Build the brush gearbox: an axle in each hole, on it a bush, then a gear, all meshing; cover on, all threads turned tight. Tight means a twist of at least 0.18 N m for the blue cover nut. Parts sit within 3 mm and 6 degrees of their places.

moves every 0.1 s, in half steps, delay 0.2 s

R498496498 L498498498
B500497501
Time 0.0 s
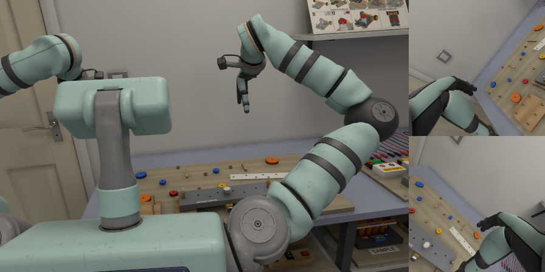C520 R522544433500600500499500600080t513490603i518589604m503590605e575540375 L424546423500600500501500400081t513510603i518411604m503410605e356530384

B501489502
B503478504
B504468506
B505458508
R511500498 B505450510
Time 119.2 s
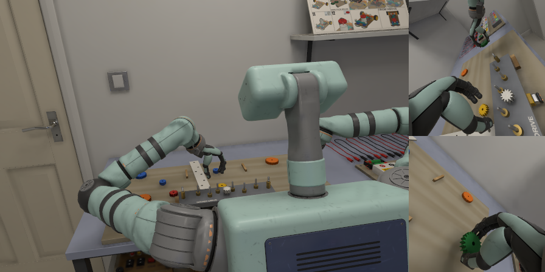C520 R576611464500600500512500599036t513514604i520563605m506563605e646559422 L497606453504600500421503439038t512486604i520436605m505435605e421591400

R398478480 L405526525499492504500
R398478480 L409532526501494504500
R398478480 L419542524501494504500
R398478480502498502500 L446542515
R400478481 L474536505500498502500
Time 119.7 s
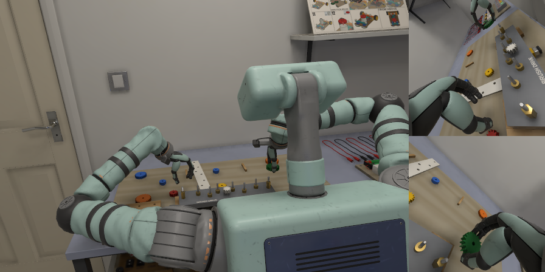C520 R547605458501600500511500599036t513514604i520563605m506563605e619553436 L471614460502600500424501435038t512486604i520436605m505435605e414594388

R402478481 L494520501
R402480481500498502500
R401494483
R409510485e409518495
R443526488e439528499
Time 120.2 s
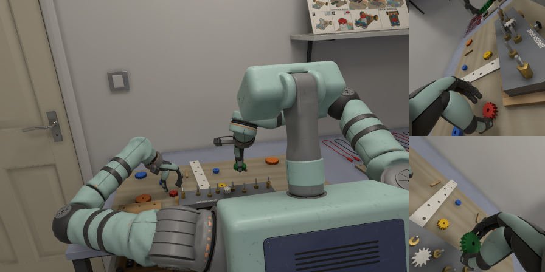C520 R518600453501600500510500599036t513514604i520563605m506563605e590548437 L462623463500600500426500433038t512486604i520436605m505435605e413598385

R479534494e474532507
R498522500502498502500
hold
hold
hold
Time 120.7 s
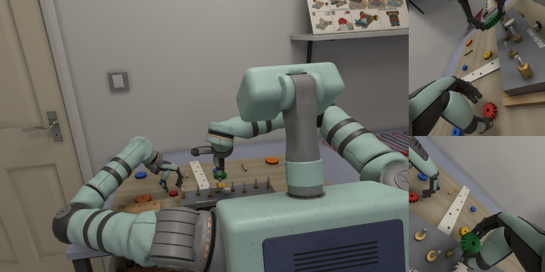C520 R505607451500600500509500600036t513514604i520563605m506563605e576553437 L462623463500600500426500433038t512486604i520436605m505435605e413598386

hold
hold
L504498499
R504496499
R504496499 L504496499
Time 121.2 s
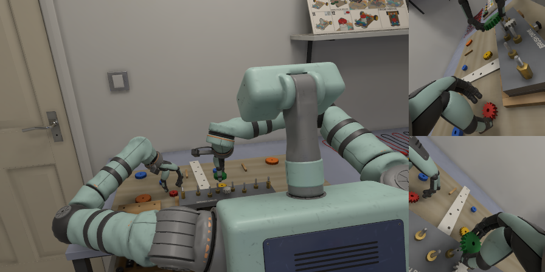C520 R505607451500600500509500600036t513514604i520563605m506563605e577553437 L462622463500600500426500433038t512486604i520436605m505435605e413598385

hold
hold
hold
R496500491
R491504484
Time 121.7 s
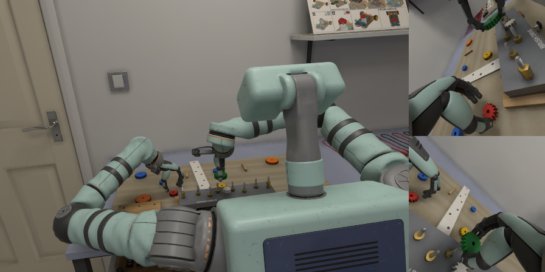C520 R505607451500600500509500600036t513514604i520563605m506563605e577553437 L463623463500600500426500433038t512486604i520436605m505435605e413598386

R489506483
R489506483
R494506489
R501504496
R502506498
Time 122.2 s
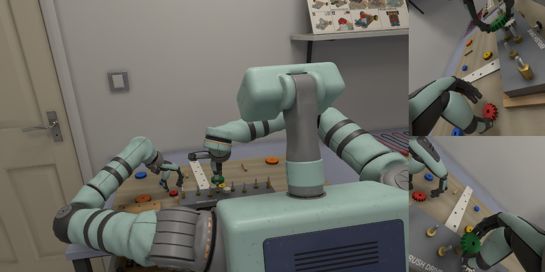C520 R502609447500600500509500600036t513514604i520563605m506563605e574554436 L463623463500600500426500433038t512486604i520436605m505435605e413598386

R502508498t499511498m500494498
hold
hold
hold
hold
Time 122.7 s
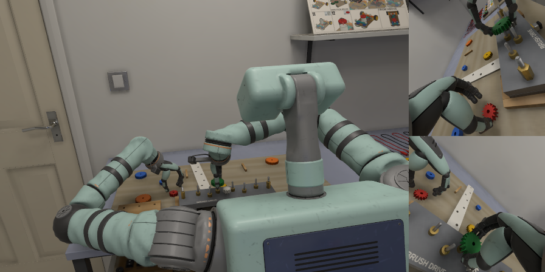C520 R502611447500600500509500600036t512514604i520563605m506563605e573555436 L463623463500600500426500433038t512486604i520436605m505435605e413598386

R502508498500502500500 L500508498
R503520496500504500500t501508499i499496500m500496499 L500518498t500497500i500503500m500503500
R501524496t500503500i500499500m500498500 L502522498t500495500i500505500m500505500
R500520498t500499500i500501500m500501500 L502520498t500495500i500505500m500505500
R502510498t500499500i500501500m500501500 L503510496t500496500i500505500m500505500
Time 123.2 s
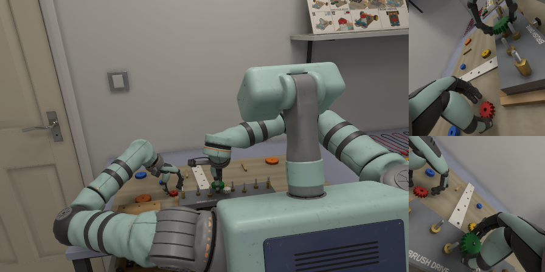C520 R502614447500600500511500599036t512514604i520563605m505563605e572556437 L463626463500600500426500433035t512484604i520437605m505437605e413599385

Rt500498500i500502500m500502500 Lt500496500i500505500m500505500
Rt500498500i500503500m500502500 Lt500501500i500501500m500505500
R502494498t500494500i500506500m500506500 Lt501497499i500501499m500501499
R502478500i500507500m500507500 Lt501492498i500503499m500501499
R509462506t501499500i500502500m500502500 Lt501487498i499505499m500502499
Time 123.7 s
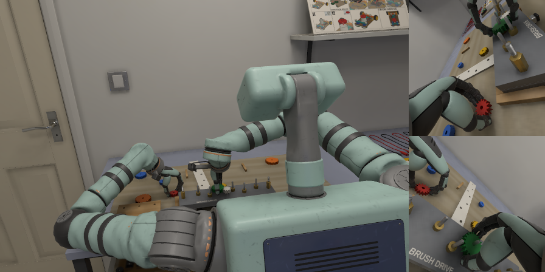C520 R502616447500600500511500599042t512511604i520566605m505566605e572558437 L463628463500600500426500433028t512482605i520442606m505443606e413601385

R529454527500498500500t501496500i500505500m500505500 Lt501489498m500504499
R553456550500496500500t501493500i500507500m500508500 L502494498i499507499m500505499
R568474565500496500500 L504482499t500495499i500506499m500503499
R573496573500496500500t500495500 L504466499500496500500
R574506575500494500500 L505460495500482500500
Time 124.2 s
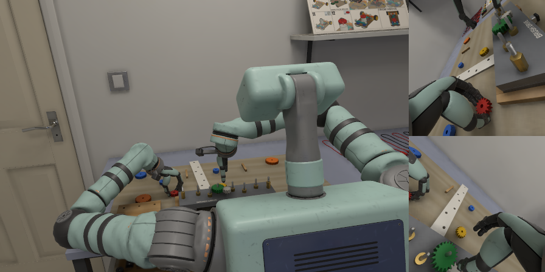C520 R509607455500600500509500600059t513504604i520576605m506576605e580553438 L463627463500600500426500433024t513479604i520442606m505443605e414601385

R574508575500494500500 L508460491500470500500
R573508573502496500500 L512462490502466500500t501493499
R572508574502496500500 L517462487502464500500t501492498
R574508575500496500500e559534502 L519466486500464500500t501490498i499506498m500503499
R574508575500494500500 L522468484498464500500
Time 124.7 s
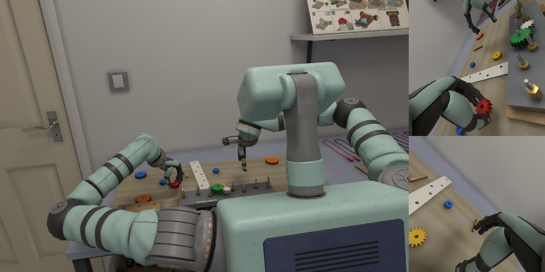C520 R529609477500600500504500600065t513500604i520578605m506578605e600557441 L465618461500600501443501418024t512479604i521442606m505444605e412594384

R574508575502494500500 L526472483498464500500t502489498i498508498m500504499
R575510573502496500500 L529476480500464500500e508484518
R573508573502496500500 L529476480500464500500
R571510572502496500500 L529478480500464500500
R569520570502494500500 L529482478500464500500
